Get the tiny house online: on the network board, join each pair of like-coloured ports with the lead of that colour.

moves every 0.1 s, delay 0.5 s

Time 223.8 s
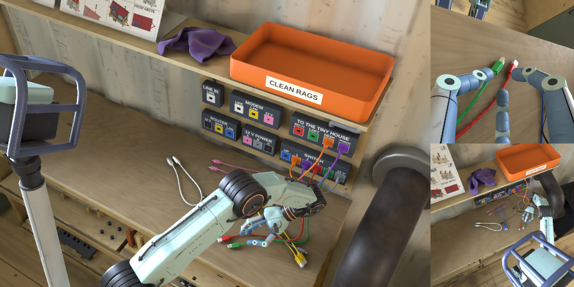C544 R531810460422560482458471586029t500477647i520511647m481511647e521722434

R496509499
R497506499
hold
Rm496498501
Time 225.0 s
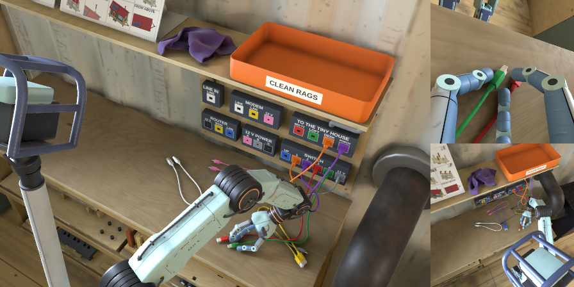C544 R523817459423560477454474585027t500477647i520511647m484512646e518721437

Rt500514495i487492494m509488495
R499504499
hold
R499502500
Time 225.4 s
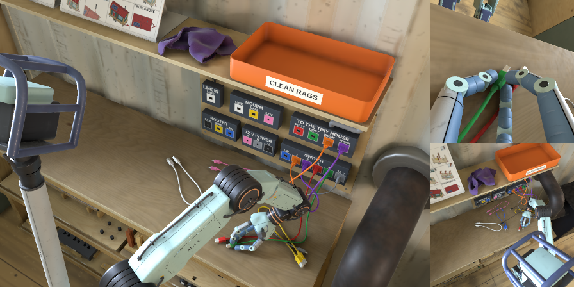C544 R522818458423560477454474585014t500483647i512507646m491512646e518721437

R499499500
R499498500
hold
hold
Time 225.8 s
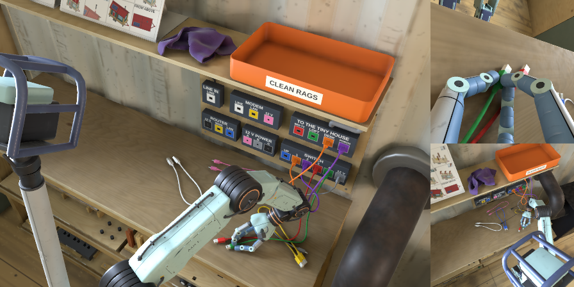C544 R522819458423560476454474585006t500486647i506503644m497512644e518722437

hold
R500503500t500510496i497500499m503489497
R499506500t500508497i499501500m501490498
R499506500t500507497i500502501m499491499
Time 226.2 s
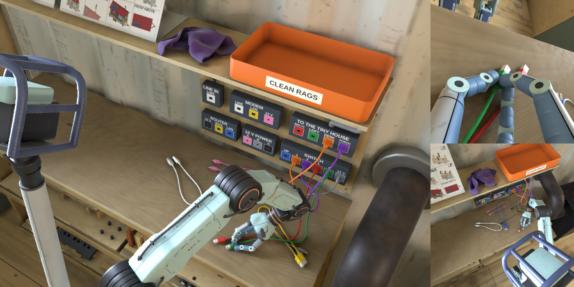C544 R522818458423560476454475585004t500486647i505501643m496511645e518722437

Rt500506497m498491499
Rt500505498i500502501m497492500
Ri500502501
Ri501502501
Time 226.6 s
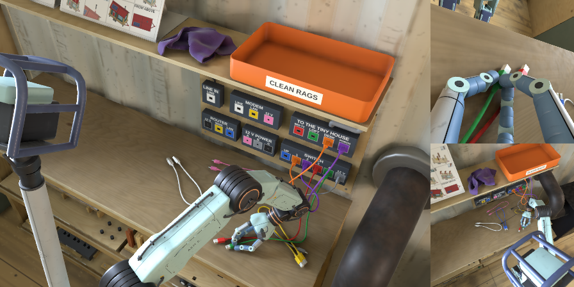C544 R522819458423559476454474585005t500486647i506501643m496511645e518722437

Rt500504498m496492500
Rt500505498i499501500m498491500
Rt500509496i495498497m502489497
Rt500512495i491496495m506486495
Rm506486494
Ri491496495
R499501501t500512494
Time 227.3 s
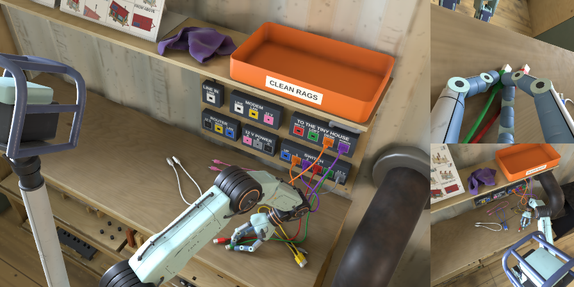C544 R522819458423559476454475585007t500487647i508503645m496512645e518723437

R499498501500500499500
hold
hold
hold
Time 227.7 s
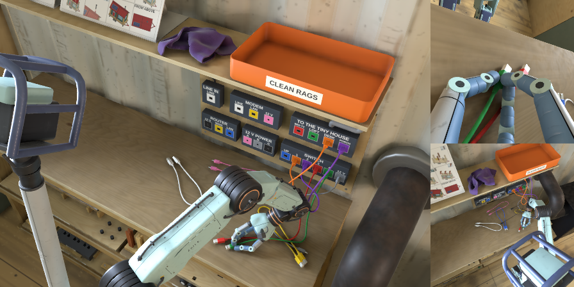C544 R522819458423559476454475585005t500487647i507502644m498512645e518723437

hold
R500503499t500509496i496500498m505490495
R500505499t500502498i503504501m498494498
Rt500493500i512509503m489499501
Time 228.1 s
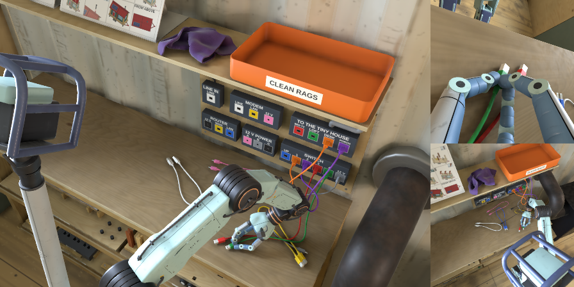C544 R521818458424560476454475585002t500488646i504500643m497512645e518721437

R499502500t500489500i515511504m483501503
R500499500t500489500m480501504
R500498500t500491501m482502504
R501499500m482499503
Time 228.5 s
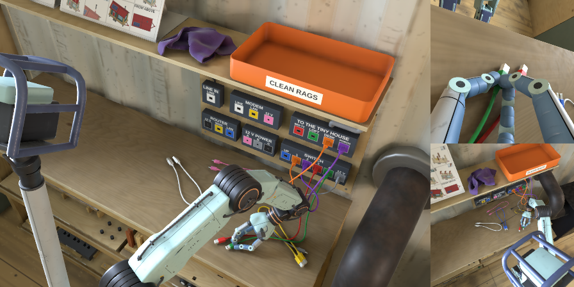C544 R522818458424560476454475585003t500488646i504500643m498512644e518722437

Rt500500501m483498502
R501501501t500502500m485498502
Rm485498502
Rm484497503
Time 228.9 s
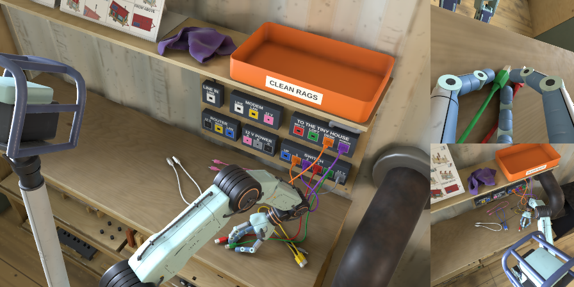C544 R521818458424560476454475585024t500478646i518511646m489513645e518722437

Rt500503500i498499500m488497503
R499504501t500512500i489494500m504493502
R496506502t500512500m507493501
R495507502t500506500i495497500m507493501
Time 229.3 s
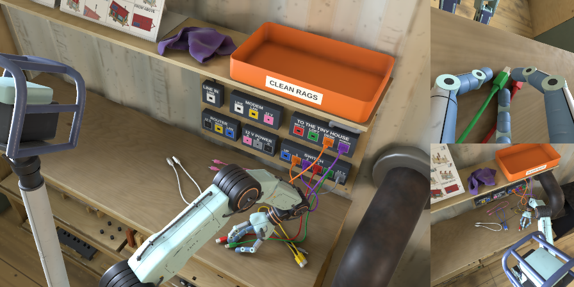C544 R521817458424560476453474585029t500477647i520512647m483513645e518721437

R496506500t500503499i498498499m500497500
R498505499t500509497i494496497m504493497
R498506500t500512495i489493494m508490494
Rt500514494i487493493m510488492
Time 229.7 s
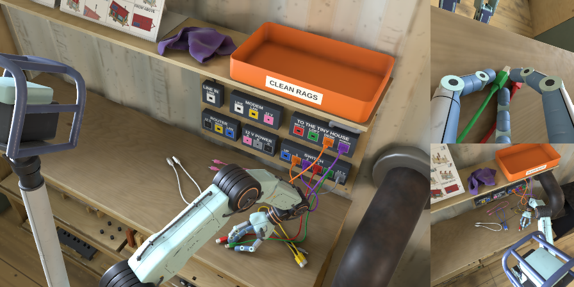C544 R521818458424561477453474585019t500483647i515509647m486511647e518721437

Rt500512494
R498503501
R498500500
hold
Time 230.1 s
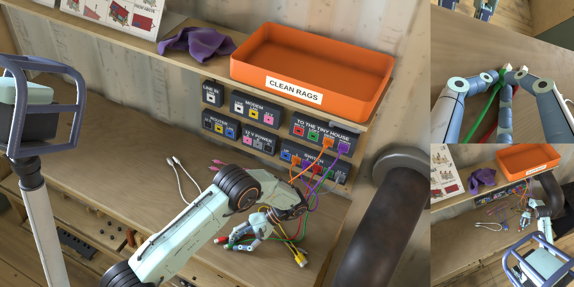C544 R521819459424560476454475585009t500486647i509505646m492512647e518721437

R499500500
hold
hold
hold
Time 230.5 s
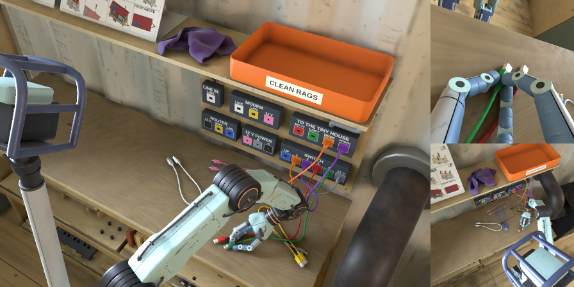C544 R520819459424560476454475585007t500487647i507503645m493512646e518722437

R500504500t500510496i494497497m505489496
R500506500t500508496i496498498m503491497
R499506500t500507497i497499499m501491498
Rt500506497i498499499m500492498
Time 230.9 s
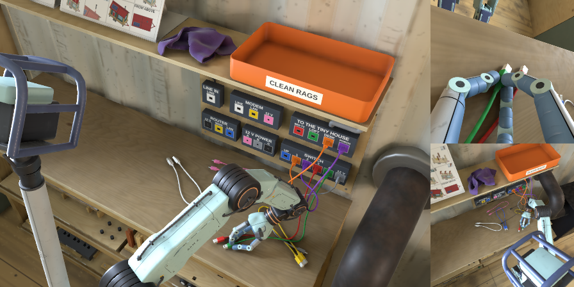C544 R520819459424560476454475585007t500487647i507503645m493512646e517721437

Rt500505498i498499499m500492499
Ri499499499m499492499
Rt500504498
Ri499500500
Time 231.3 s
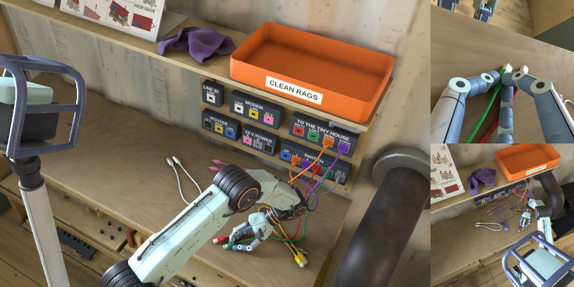C544 R520819459423560476454475585007t500487647i508504645m493512646e518722437

R499506501t500505498i498499499m500491498
Rt500508497i494496497m504489496
Rt500511495i490494495m508487494
Ri490494494
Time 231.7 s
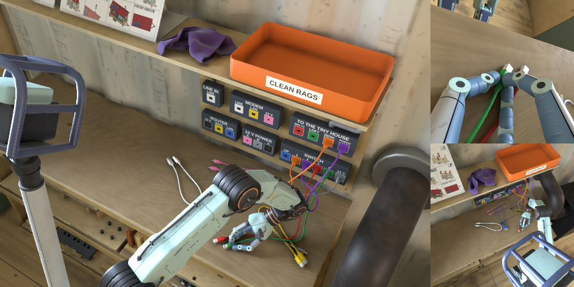C544 R520819458424560476454475585008t500488647i508504645m493513646e518722437

R499505501m508487494
R499502501
R499500501
R499499500
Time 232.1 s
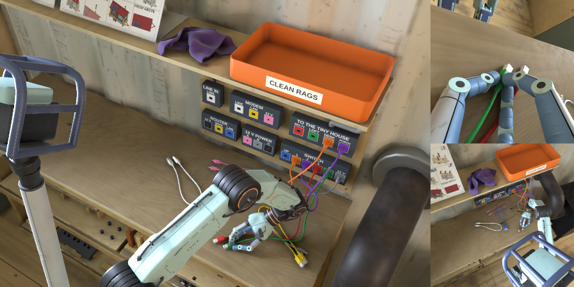C544 R520819458424560476454475585008t500488647i508504645m493513646e518722437

hold
R500500500
hold
hold
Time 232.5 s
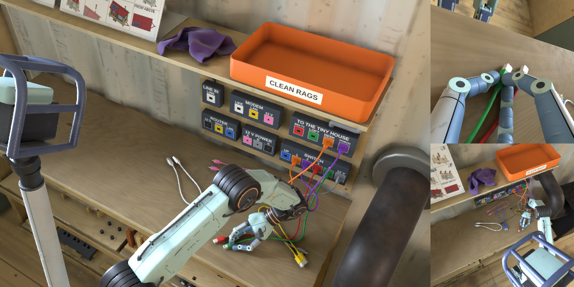C544 R520819459424560476454475585007t500487647i507504645m493512646e518722437

hold
R503491503t500514493i489494493m510487492
R506481506t500515492i488494492m511486491
R509472507503506498500i488494492
R511466507506512495500
R512465506507517493500
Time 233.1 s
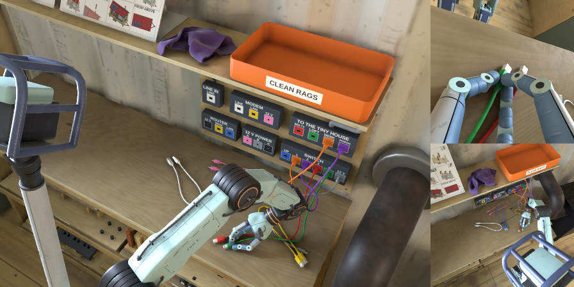C544 R520818459424560476454475585006t500487647i507503644m493512646e517721437

R512468507508521493500
R512471507508523494500
R512473506507524494500
R512476506507524494500
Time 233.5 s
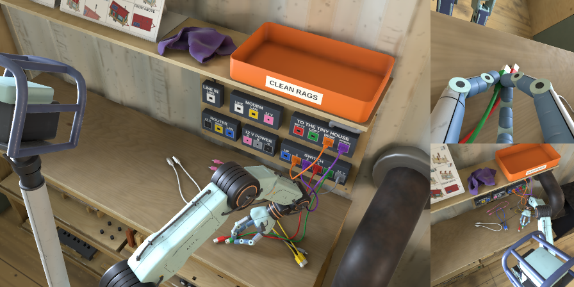C544 R522811461424561480456474586006t500487647i506503644m493512645e516717436

R512476507507524495500
R511477507506524496500
R511478508505524496500
R512479508505525496500
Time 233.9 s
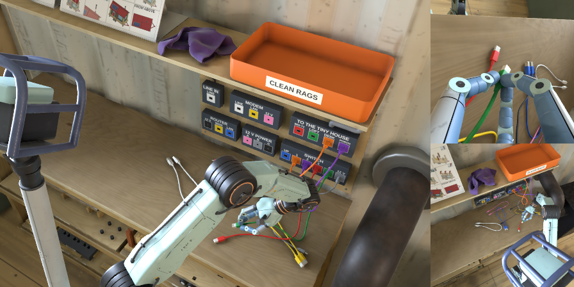C544 R528797465429570510480467592006t500487647i506503644m493512645e512701425

R511480508505525497500
R512479508505525497500
R513479509505525498500
R513480510505525498500
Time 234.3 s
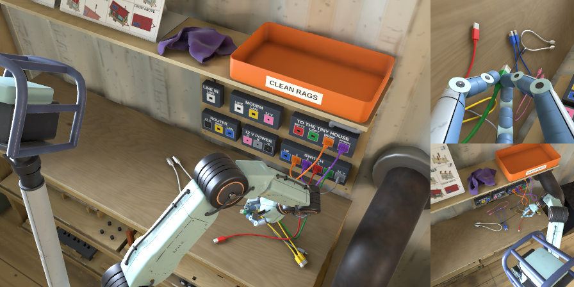C544 R533787469444572540511458590006t500487647i506503644m493512645e506688416

R514480511505525498500
R515480513505524499500
R516480514505524501500
R517480515506525501500
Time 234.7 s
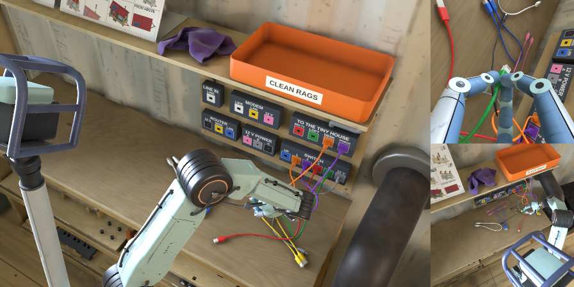C544 R539777473467570563540450577006t500487647i506503644m493512645e496679409

R519480516507525501500
R520481518507524503500
R523482520507524504500
R526484522508524505500
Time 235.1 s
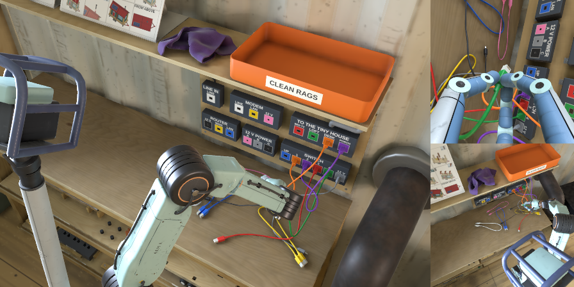C544 R546768478495565575564444553006t500487647i506503644m493512645e487673406

R527485525508523505500
R530487530508521506500
R532490533509519507500
R529494532507514505500
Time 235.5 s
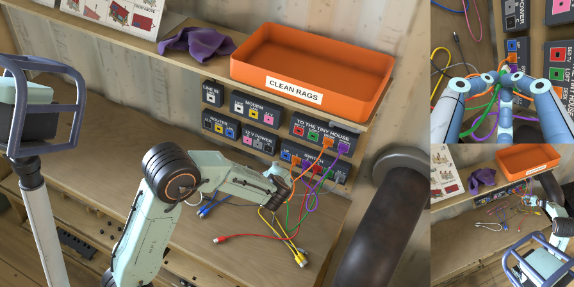C544 R555759486521558579580443520006t500487647i506503644m493512645e480670406

R525497529504509503500
R519498524502504501500
R513499519
R507499510
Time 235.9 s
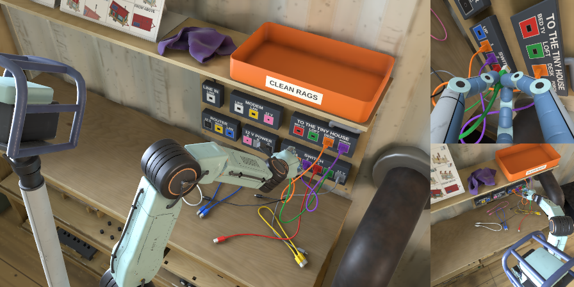C544 R567752496543552574586451485006t500487647i506503644m493512645e481672410

hold
R500499500
R500500500
hold
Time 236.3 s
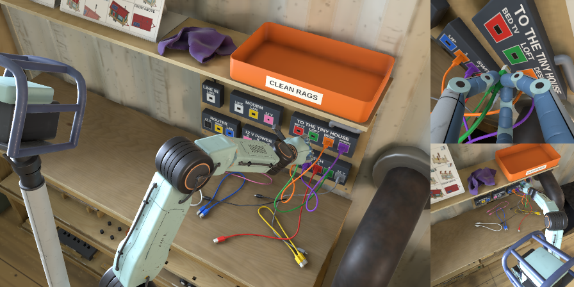C544 R578751508551550570585458468006t500487647i506503644m493512645e487677417

hold
R501500505504499499500t500516492m512486491
R504500508506498498500i488493492
R505501506504499498500
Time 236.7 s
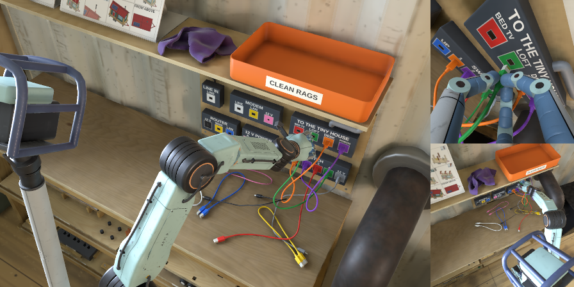C544 R580750511551549570585458468006t500487647i506503644m493512645e489679419

R503501503
R501500502
R502501502
hold
R502502502
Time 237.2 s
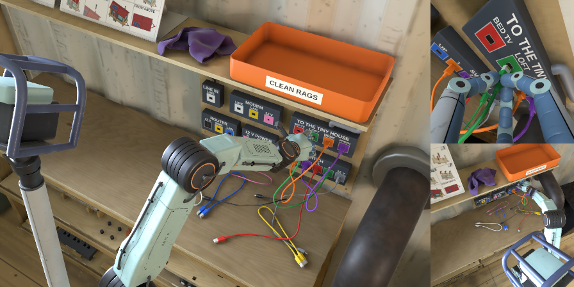C544 R581750513551545573585458468005t500487647i506503644m493512645e490680420

R502502502
R503502503
hold
R502501503
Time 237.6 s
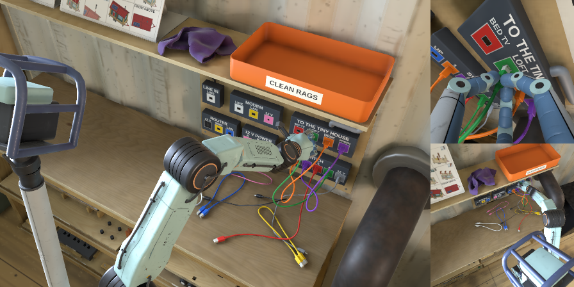C544 R582750514551544574584458467005t500487647i506503644m493512646e491681421

R502501504i488494493m514486490
R502501504
R502501504
hold
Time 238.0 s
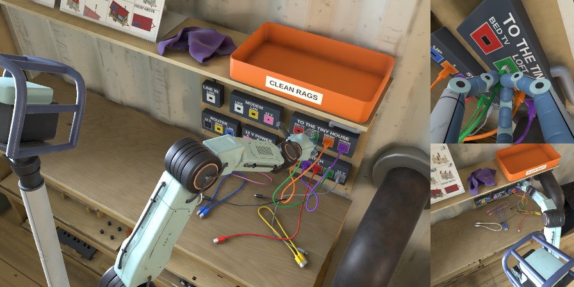C544 R582751514551544574584458467005t500487647i506502644m493511646e491681421

hold
R503502503501498500500
R504501505502496499500
R504501506
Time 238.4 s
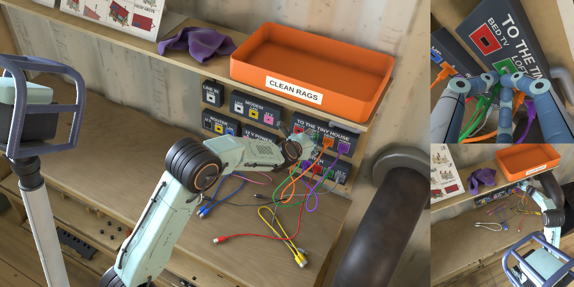C544 R582750515551544574584458467005t500487647i505502644m493511646e492681421

R504501507
R504502507
hold
hold
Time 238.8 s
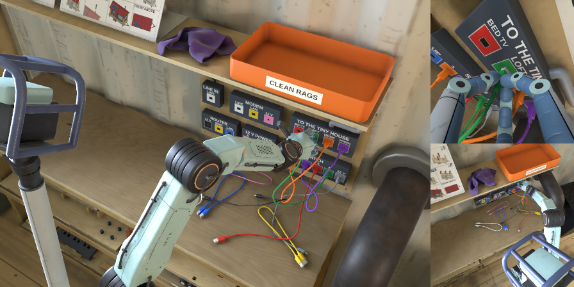C544 R583750515550543575585458468005t500487647i505502644m493511646e492682421

R502501504t500513494i492496495m511490492
R501501501t500504498i497499499m504496498
R500501501t500499500i501500500m499500500
R500501500501499500500t500497500i503502500m497501500
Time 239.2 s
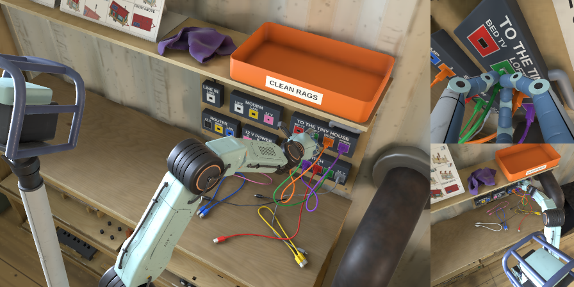C544 R583750515549542577585457469004t500487647i504502644m492511646e493682421

R498503499505499498500t500495500i505503500m496502500
R497506498510499494500t500494499i510506501m492501500
R497506495513499492500t500496499i509506502m492500500
R497506493513500492500t500499499i507504502m492497500
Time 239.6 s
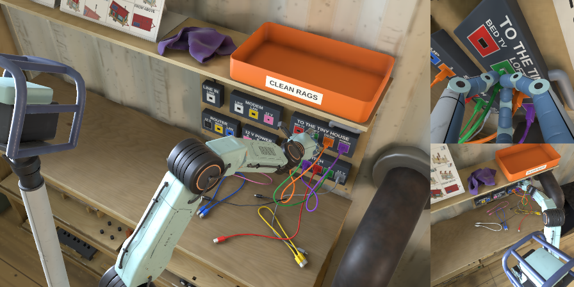C544 R583750515549542577585457469005t500487647i505502644m492511646e493682421

R497506492513500492500m498497501
R497505494512499493500m501497501
R498503496507499496500
hold
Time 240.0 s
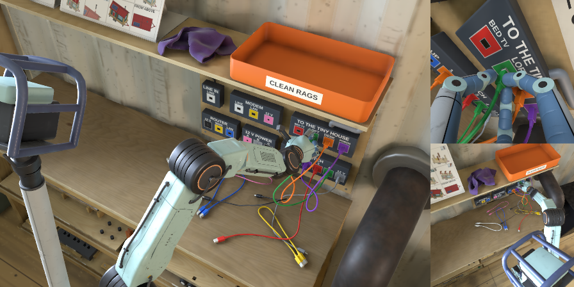C544 R582751515549534580584457467016t500482647i510505644m488514646e494683421

hold
R500500501500500500500
hold
Rt500505500i497498501m505497500
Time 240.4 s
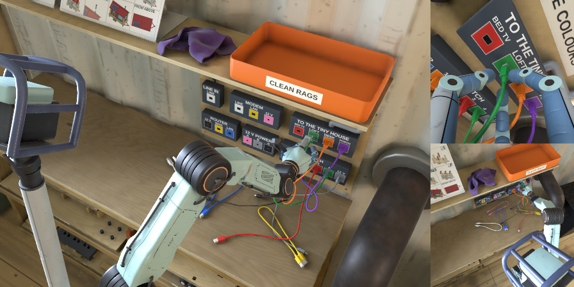C544 R581753512551513585579454460023t500481646i516509646m482511647e497686423

R499498500
R500497501t500505500i496498500m505497499
R500498501t500505500i495498500m505497499
Rt500505500i495498500m505497500
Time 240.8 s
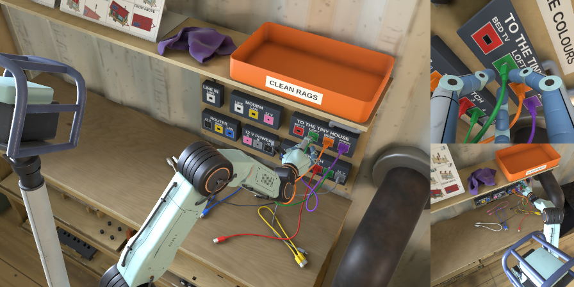C544 R581753512551510586579454459022t500481646i516509646m484510647e498686423

Rt500505500i495498500
Rt500505500i495497500m499500500
Rt500501500i495497500
R501500502t500504498i495497497m506497497
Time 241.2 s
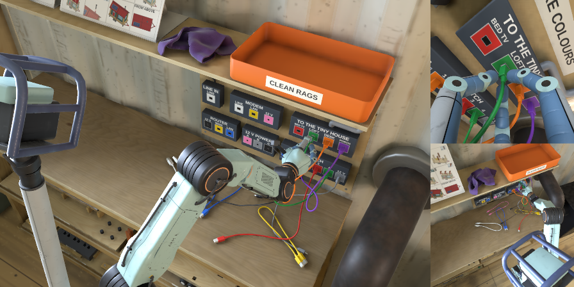C544 R581752512551510586579454459013t500485646i514507647m488507647e498686423

R502500503t500512493i485491489m518490490
R502501503t500517490i480488484m524487485
R503500505t500519488i477487482m526486482
R504500507t500521487i475485480m528484479
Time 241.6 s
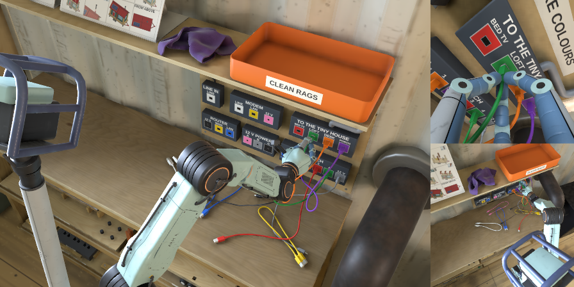C544 R581752512551510586579454459004t500490647i509505647m491505647e498686423

R505500509t500523485i472484477m531483476
R505501511t500526483i470483473m533482472
R506501512
R507501513t500525483
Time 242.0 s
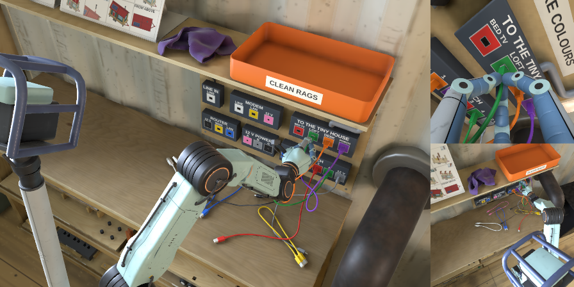C544 R581752512551510586579454459002t500491646i507504646m491505647e498686423

R508502515
R509502516
hold
hold
